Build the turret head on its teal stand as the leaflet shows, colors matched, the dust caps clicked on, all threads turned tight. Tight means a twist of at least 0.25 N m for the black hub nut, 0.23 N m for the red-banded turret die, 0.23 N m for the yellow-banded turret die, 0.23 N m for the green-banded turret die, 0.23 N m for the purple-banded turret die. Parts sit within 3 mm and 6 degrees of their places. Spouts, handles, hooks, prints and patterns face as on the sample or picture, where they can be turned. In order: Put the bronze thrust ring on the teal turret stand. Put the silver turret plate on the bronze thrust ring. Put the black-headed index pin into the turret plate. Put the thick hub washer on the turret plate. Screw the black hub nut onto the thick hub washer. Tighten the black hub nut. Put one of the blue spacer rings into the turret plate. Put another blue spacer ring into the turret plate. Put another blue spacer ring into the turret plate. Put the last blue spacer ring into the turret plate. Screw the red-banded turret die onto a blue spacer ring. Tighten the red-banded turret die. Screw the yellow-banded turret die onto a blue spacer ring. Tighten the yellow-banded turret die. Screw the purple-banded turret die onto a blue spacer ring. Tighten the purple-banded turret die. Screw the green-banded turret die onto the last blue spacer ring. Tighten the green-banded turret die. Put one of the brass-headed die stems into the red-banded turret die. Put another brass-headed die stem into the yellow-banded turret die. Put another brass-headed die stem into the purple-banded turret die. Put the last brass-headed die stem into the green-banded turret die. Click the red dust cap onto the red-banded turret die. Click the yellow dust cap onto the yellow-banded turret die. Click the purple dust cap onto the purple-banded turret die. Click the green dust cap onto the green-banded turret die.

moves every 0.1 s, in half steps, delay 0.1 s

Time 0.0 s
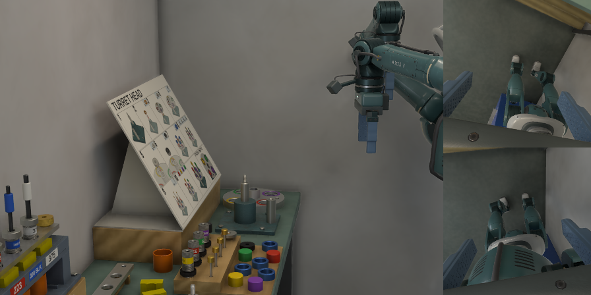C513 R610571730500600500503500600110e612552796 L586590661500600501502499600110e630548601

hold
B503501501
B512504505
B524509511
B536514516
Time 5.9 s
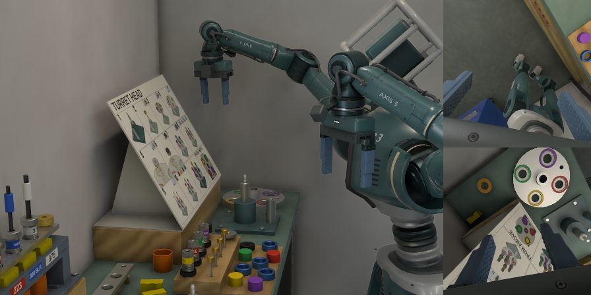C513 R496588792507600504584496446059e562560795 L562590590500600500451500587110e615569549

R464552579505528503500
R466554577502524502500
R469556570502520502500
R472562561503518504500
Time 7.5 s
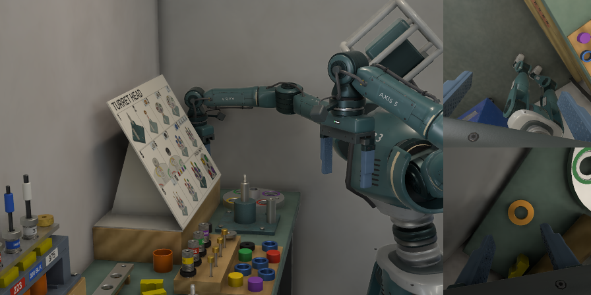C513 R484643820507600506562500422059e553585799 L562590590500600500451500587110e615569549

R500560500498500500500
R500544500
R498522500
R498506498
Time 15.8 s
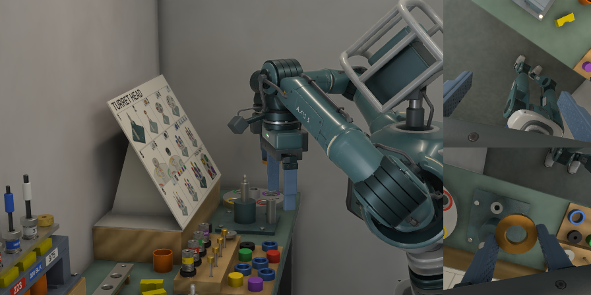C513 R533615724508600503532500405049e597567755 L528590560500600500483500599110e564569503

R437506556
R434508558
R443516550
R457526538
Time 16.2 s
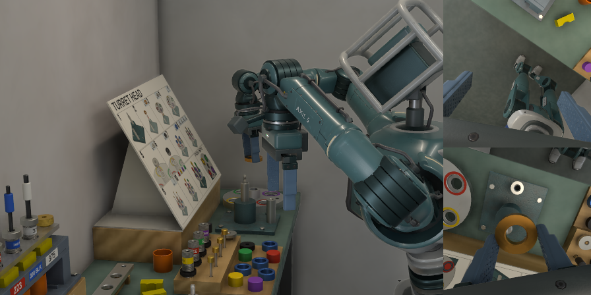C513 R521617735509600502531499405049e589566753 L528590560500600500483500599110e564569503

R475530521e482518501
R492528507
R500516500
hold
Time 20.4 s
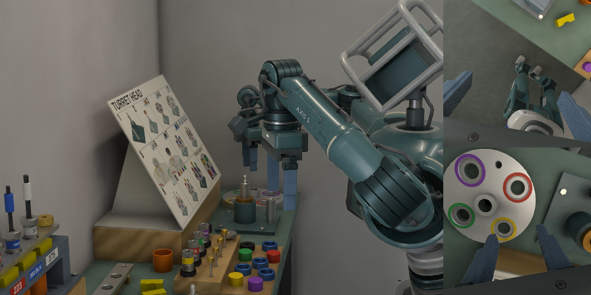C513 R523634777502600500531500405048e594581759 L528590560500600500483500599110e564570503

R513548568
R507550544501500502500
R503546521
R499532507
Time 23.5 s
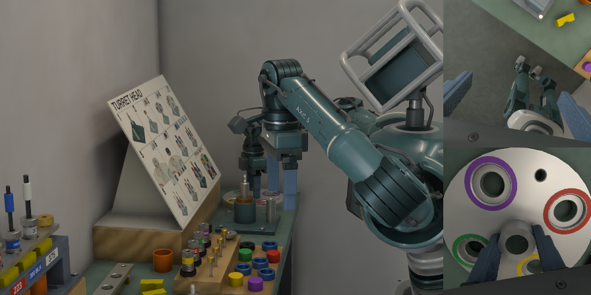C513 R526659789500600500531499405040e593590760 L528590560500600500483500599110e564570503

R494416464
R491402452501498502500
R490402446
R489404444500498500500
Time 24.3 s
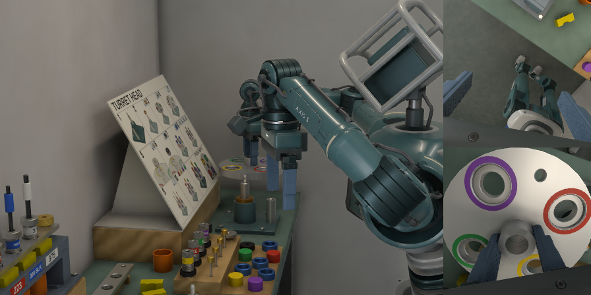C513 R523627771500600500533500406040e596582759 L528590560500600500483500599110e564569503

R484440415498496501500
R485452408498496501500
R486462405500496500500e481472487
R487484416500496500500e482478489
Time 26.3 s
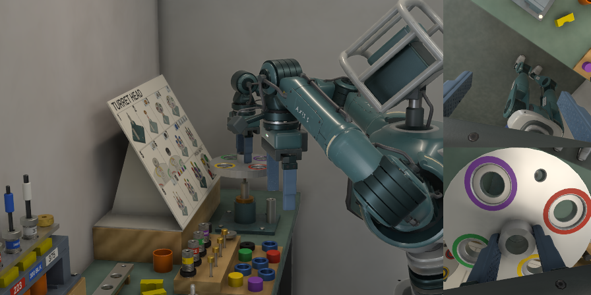C513 R517618739500600500537500407040e589575756 L528590560500600500483500599110e564569503

R501536497
R502536499
R502534499
R502536499
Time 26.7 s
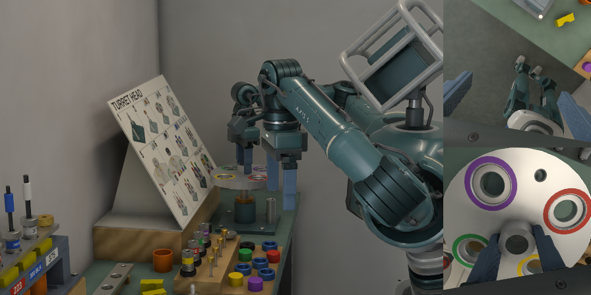C513 R517627739500600500537500407040e589578757 L528590560500600500483500599110e564569503

R501540497
R499536498498498501500
R501524497
R501510497
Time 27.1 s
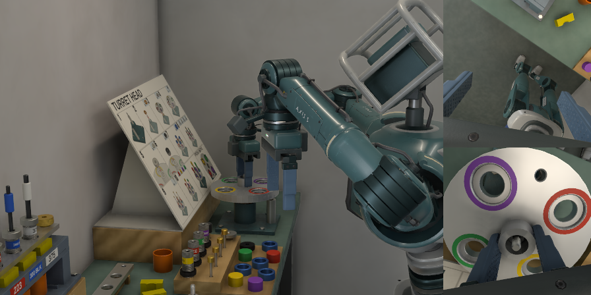C513 R517636739500600500538500407040e589581758 L528590560500600500483500599110e564569503

hold
hold
hold
R499498498500500500510
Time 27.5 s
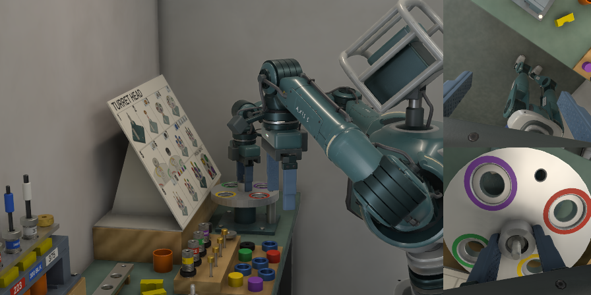C513 R517638739500600500538500407040e590582758 L528590560500600500483500599110e564569503

R499498498500500500508
hold
hold
R503492501
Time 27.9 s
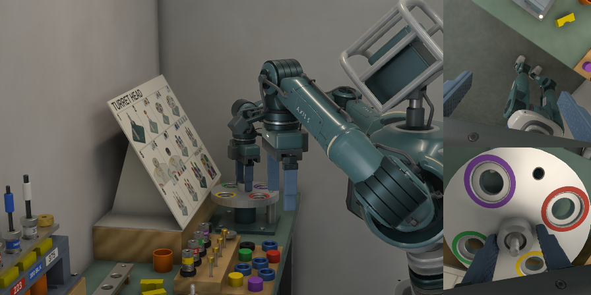C513 R517638739500600500538500408048e589582758 L528590560500600500483500599110e564569503

R502474499
R498448497500498500500
R495426491502494499500
R484434468502478499479
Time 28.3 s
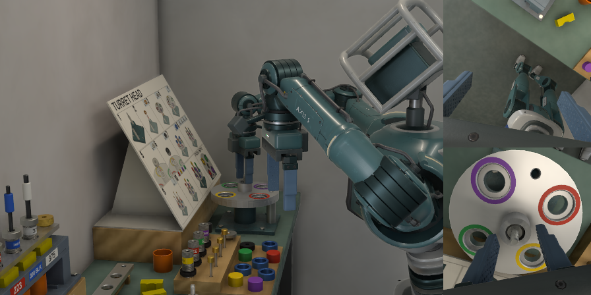C513 R517630739500600500539500408048e589581758 L528590560500600500483500599110e564569503

R468470435500456500500
R456502413500440500500e439476470
R451516404500434500500
R451520401500432500500
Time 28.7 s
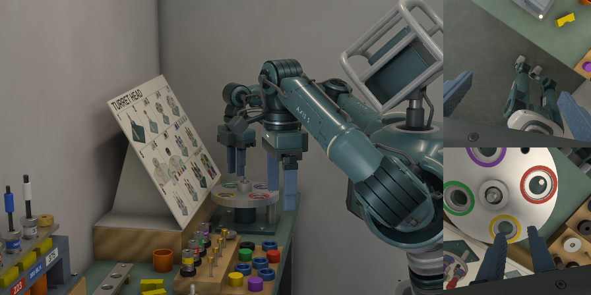C513 R510625725500600500567500426027e581576754 L528590560500600500483500599110e564569503

R452522403500432500500
R452522406500434500500
R451522404500434500500
R455528411500438500500
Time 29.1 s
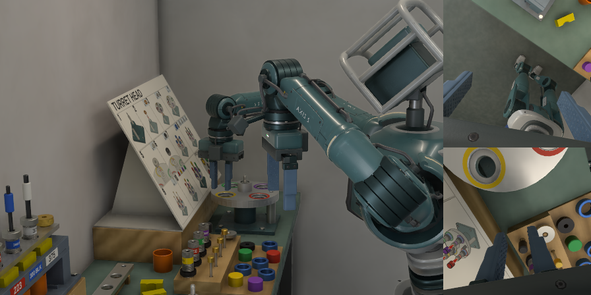C513 R500629705500600500594500466027e565574744 L528590560500600500483500599110e564570503

R462536425500448500500e446508452
R474542450500464500500
R487542477498482501500
R496532493
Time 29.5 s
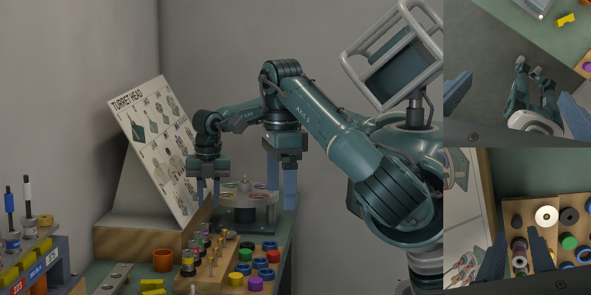C513 R493637691500600501600500499027e553576734 L528590560500600500483500599110e564569503

R500514500
hold
hold
R500500500
hold
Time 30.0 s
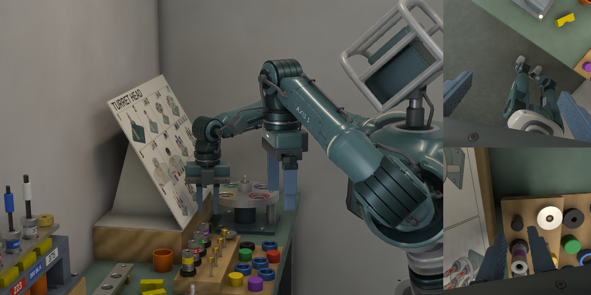C513 R492640690500600500600500499027e553578734 L528590560500600500483500599110e564569503

hold
R500502500
hold
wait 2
R498514501
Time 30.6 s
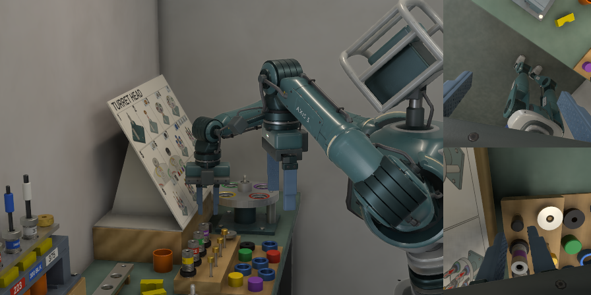C513 R492640690500600500600500499027e553578734 L528590560500600500483500599110e564569503

R499530503
R501540502
R501538502
R500536500
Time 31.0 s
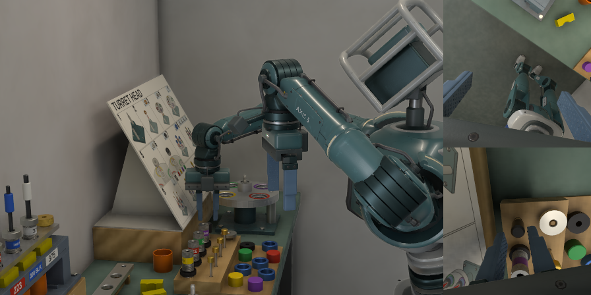C513 R492645691500600500600500499027e552581735 L528590560500600500483500599110e564569503

R500528500
R500518500
hold
R500500500
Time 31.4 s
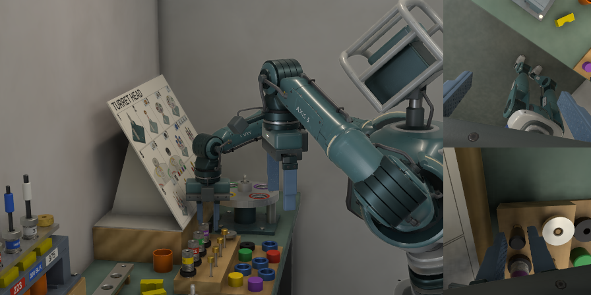C513 R492651691500600500600500499027e552584735 L528590560500600500483500599110e564569503

hold
R500498500500498500482
hold
R500500500500500500500
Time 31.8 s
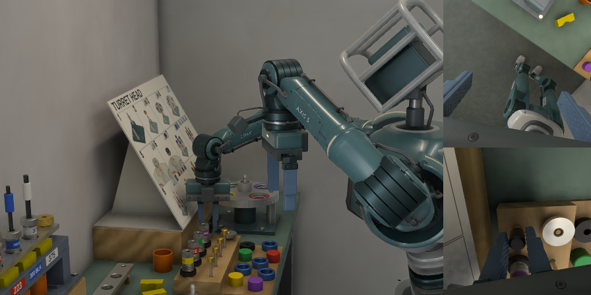C513 R492651691500600500600500500019e552584735 L528590560500600500483500599110e564569503

hold
R500496500
R500482500
R500462500
R501434502
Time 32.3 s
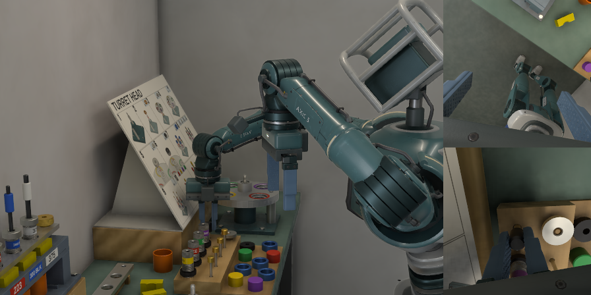C513 R492650691500600500600500500017e552583735 L528590560500600500483500599110e564569503

R509416509e516460505
R528414530e536458523
R550428552
R562444566
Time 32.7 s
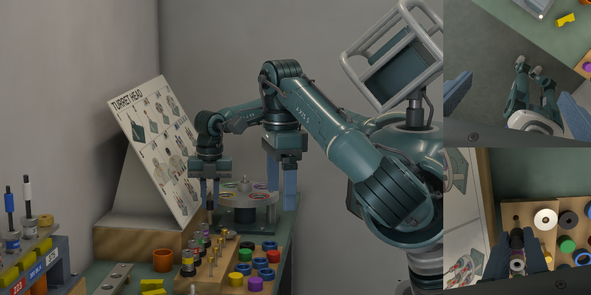C513 R495634693500600500600500500017e556576737 L528590560500600500483500599110e564569503

R567452570
R568458572
R571462573
R573466576
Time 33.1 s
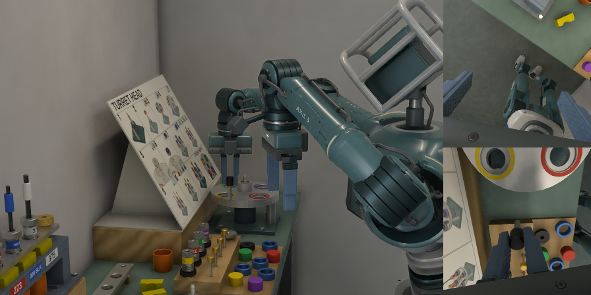C513 R509623708499600500600501500017e572574748 L528590560500600500483500599110e564569503

R574468578
R572472575
R569474574
R564486569
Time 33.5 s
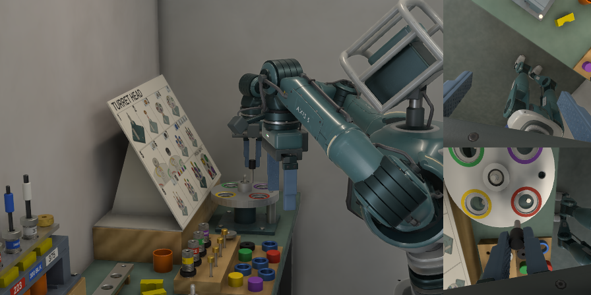C513 R524617723499600499600501500017e589578757 L528590560500600500483500599110e564569503

R556504558
R535522538
R513530515
R501522502
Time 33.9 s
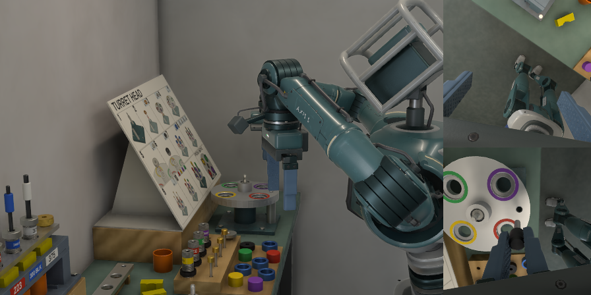C513 R535617735499600500600501500017e602584761 L529590560500600500483500599110e564569503

hold
R500502500
hold
R500502500
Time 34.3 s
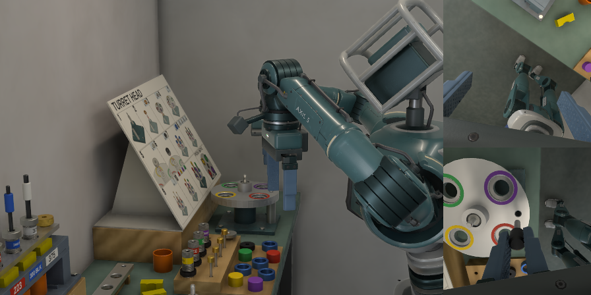C513 R536620736500600500600500500017e603585761 L528590560500600500483500599110e564569503

R500514500
R503528501
R504538503
R501538502
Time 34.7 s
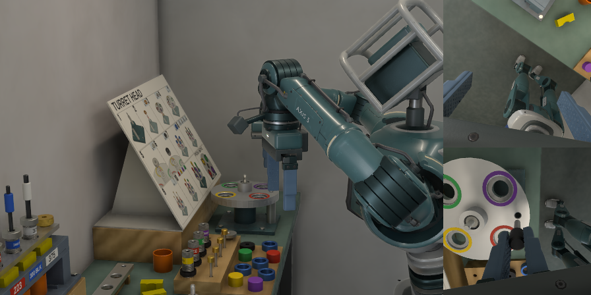C513 R536623736500600500600500500017e604586761 L528590560500600500483500599110e564569503

R500536500
R500536500e507504501
R500540500e507502501
R500540500
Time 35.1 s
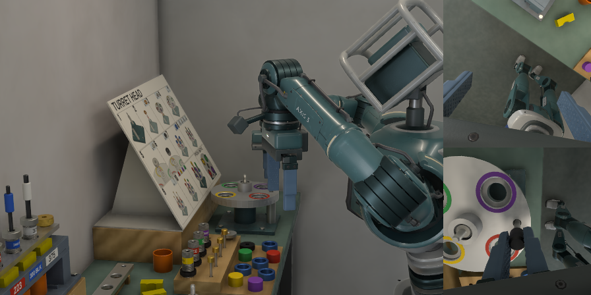C513 R536631736500600500600500500017e605588762 L528590560500600500483500599110e564569503

R502534499
R500524500
R500510500
hold
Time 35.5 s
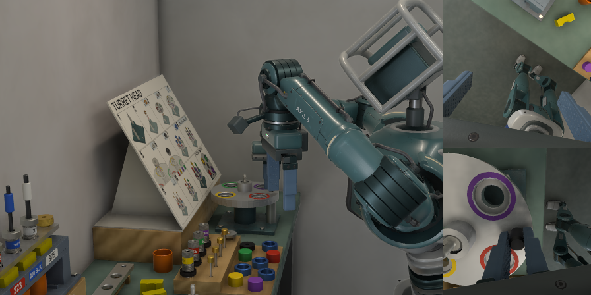C513 R536638736500600500600500500017e606589762 L528590560500600500483500599110e564569503

R500500500
hold
R500500500500500500510
R500500500500500500509
hold
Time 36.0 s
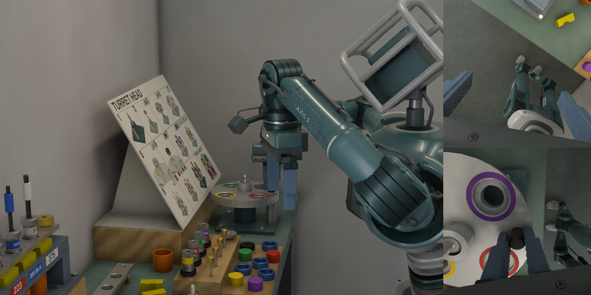C513 R536638736500600500600500500024e606589762 L528590560500600500483500599110e564569503

hold
R500496500
R500482500
R498466497
R486458478
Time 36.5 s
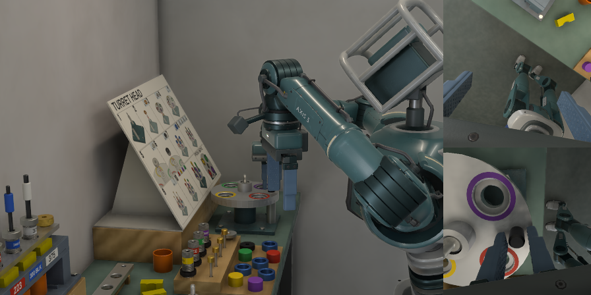C513 R536637736500600500600500500026e606589762 L528590560500600500483500599110e564569503

R471458457500500500522
R458480434
R450504418
R445522414e414468473
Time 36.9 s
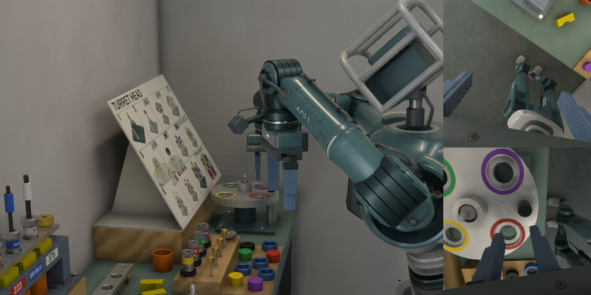C513 R531629728500600500600500500037e598584760 L528590560500600500483500599110e564569503

R446524416e415470467
R445524414
R447524413
R445522414
